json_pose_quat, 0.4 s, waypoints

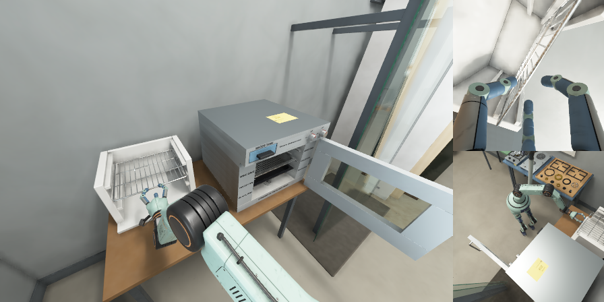R 673 359 189, 98 21 0, 0 0 100, 48, tips 0 -30 146, 28 16 146, -29 16 146. Base. Head -17 33. Camera 59 183 769, 80 -25 -55, -30 -95 0
{"arm": {"position": [0.673, 0.359, 0.189], "rotation": [0.446, 0.444, 0.549, 0.550], "gripper": 0.048, "thumb": [0.000, -0.030, 0.146], "index": [0.028, 0.016, 0.146], "middle": [-0.029, 0.016, 0.146]}, "base": [0.000, 0.000, 0.000], "head": [-0.304, 0.578]}

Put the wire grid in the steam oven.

{"arm": {"position": [0.745, 0.373, 0.189], "rotation": [0.444, 0.446, 0.551, 0.548], "gripper": 0.036, "thumb": [0.000, -0.024, 0.146], "index": [0.022, 0.013, 0.146], "middle": [-0.022, 0.013, 0.146]}, "head": [-0.307, 0.580]}
